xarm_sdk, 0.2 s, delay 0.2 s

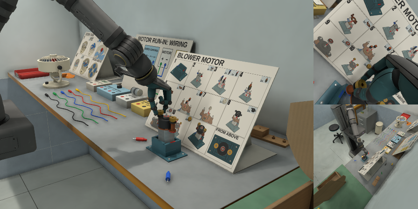R 516 -181 123, 1 -1 -100, 100 -2 1, 8, tips 13 24 105, 13 53 105, 5 38 58. Base. Camera 18 -863 411, 55 78 -30, 81 -58 -1
arm.set_servo_cartesian([516.4, -180.9, 123.0, 179.2, 0.8, 88.7])
arm.set_gripper_position(88)
arm.move_thumb(12.9, 24.4, 104.8)
arm.move_index(13.4, 52.9, 105.2)
arm.move_middle(5.4, 37.7, 58.2)
base.move(0.0, 0.0, 0.0)

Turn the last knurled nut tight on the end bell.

arm.set_servo_cartesian([516.7, -180.2, 123.3, 179.2, 0.8, 88.7])
arm.set_gripper_position(128)
arm.move_thumb(3.9, 22.6, 104.8)
arm.move_index(21.8, 55.3, 105.1)
arm.move_middle(5.4, 37.6, 57.3)
base.move(-0.1, 0.0, 0.0)
